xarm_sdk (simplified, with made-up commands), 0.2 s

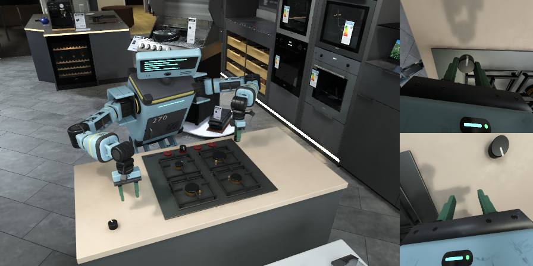R 580 -445 934, 15 -4 -99, -21 -98 1, 51. L 462 250 941, 1 0 -100, 91 -42 1, 35. Base. Camera 1586 -764 1812, -72 49 -49, 56 83 0
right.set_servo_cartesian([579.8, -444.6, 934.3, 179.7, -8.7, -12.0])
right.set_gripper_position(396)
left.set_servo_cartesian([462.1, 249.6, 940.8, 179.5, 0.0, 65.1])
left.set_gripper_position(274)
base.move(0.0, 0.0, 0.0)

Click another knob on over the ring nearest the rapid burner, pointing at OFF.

right.set_servo_cartesian([607.4, -488.8, 930.2, 179.6, -10.3, -11.0])
left.set_servo_cartesian([451.5, 237.5, 942.8, 179.5, 0.0, 55.6])
left.set_gripper_position(178)
